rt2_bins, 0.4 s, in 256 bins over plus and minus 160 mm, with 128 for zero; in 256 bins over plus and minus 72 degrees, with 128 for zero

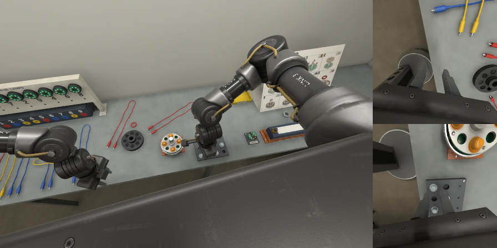R 335 -157 854, 0 0 -100, 99 11 0, 26. L 329 270 873, 0 0 -100, 89 -45 0, 38. Base. Head -15 60. Camera 115 -17 1543, 48 -13 -87, -26 -97 0

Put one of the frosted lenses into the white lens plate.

0 127 128 112 128 128 128 195 128 128 128 128 128 128 166 128 128 128 128 128
